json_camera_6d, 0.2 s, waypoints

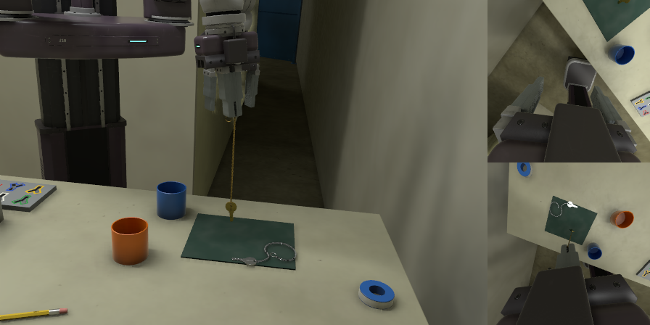R -20 -92 728, 8 95 30, -90 20 -38, 2. L -30 -134 951, -7 93 36, -83 14 -53, 94. Camera 431, 7 -93 -36
{"right": {"position": [-0.020, -0.092, 0.728], "rotation": [0.424, 0.240, -0.873, -0.902, 0.199, -0.383], "gripper": 0.002}, "left": {"position": [-0.030, -0.134, 0.951], "rotation": [0.546, 0.343, -0.765, -0.835, 0.144, -0.531], "gripper": 0.094}}

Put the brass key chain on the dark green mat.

{"right": {"position": [0.000, -0.068, 0.739], "rotation": [0.421, 0.218, -0.880, -0.900, 0.224, -0.375], "gripper": 0.004}, "left": {"position": [-0.030, -0.134, 0.952], "rotation": [0.546, 0.342, -0.765, -0.835, 0.144, -0.531], "gripper": 0.094}}
